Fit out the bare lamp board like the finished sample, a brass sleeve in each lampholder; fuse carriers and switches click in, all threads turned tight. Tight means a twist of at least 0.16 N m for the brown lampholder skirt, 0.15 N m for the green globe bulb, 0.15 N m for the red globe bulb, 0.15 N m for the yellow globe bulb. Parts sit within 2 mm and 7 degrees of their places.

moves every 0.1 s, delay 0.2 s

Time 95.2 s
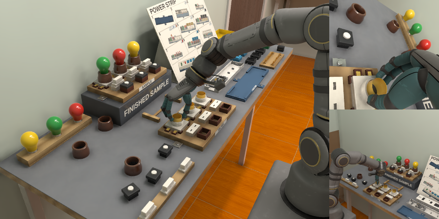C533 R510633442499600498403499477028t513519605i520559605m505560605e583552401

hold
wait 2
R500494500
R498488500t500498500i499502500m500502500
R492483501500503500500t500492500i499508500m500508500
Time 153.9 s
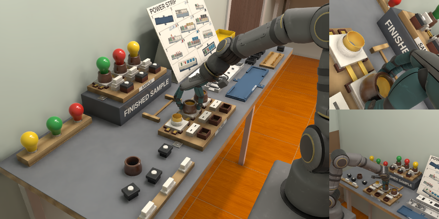C533 R520635459500600500404500526041t512511604i520565605m505565605e586552402

R500501500500536500500
R500501500500535500500
R500501500500534500500
R500501500500534500500
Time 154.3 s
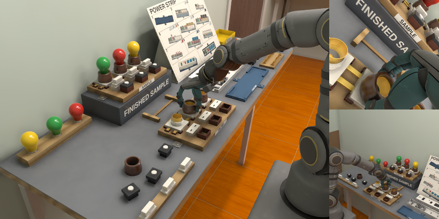C533 R520635459500600499424500565041t512512604i520565605m506565605e585550393

R500501500500535499500t504517497
R500501500501537499500
R500501501501542498500
R499501501501547499500
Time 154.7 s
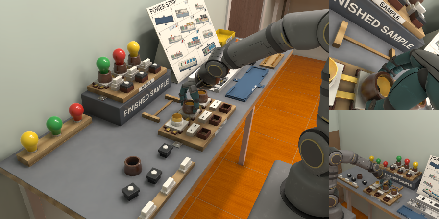C533 R520636459499600499449501586041t511512604i520565605m505566605e585550391

R499501501501552499500
R499501501501555499500
R499501501501556498500
R499501501500556498500
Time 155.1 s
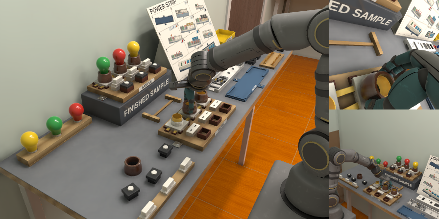C533 R520636459499600499496501600041t513512604i520566605m505566605e581551395

R499501500500550498500e471518529
R499501500500541499500
R500501500500527499500
hold
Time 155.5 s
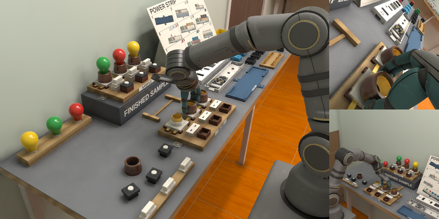C533 R520636460499600500559500581041t513512604i520566605m505566605e572555403

hold
hold
hold
R499501500499515499500
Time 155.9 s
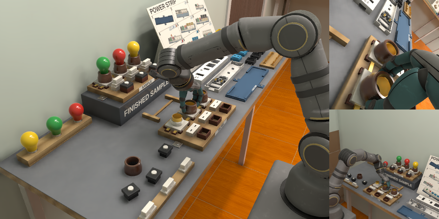C533 R520636460500600500572500570041t512512604i520565605m506566605e568558407

R500501500499529499500
R500501500499538499500
R500501500500538499500
R500501500500533499500t507516498m499491498
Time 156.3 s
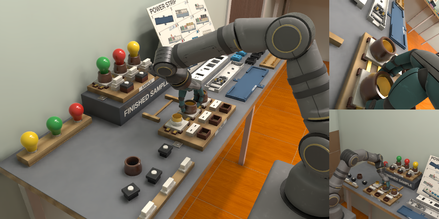C533 R520636460500600500580500560041t511512604i521565605m506566605e566559409

R500500500500527499500
R500500500499518500500t510516498
hold
hold
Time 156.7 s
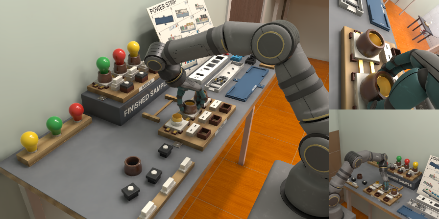C533 R520636459500600500597500524040t509513604i521565606m506565605e560565413

Rt512517497
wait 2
Rt507508499i499495499m499496499
R500499501t500499500i500499500m500499500
Ri500501500m500501500
Rt500499500i500502500m500502500
Rt501498500i500502500m500502500
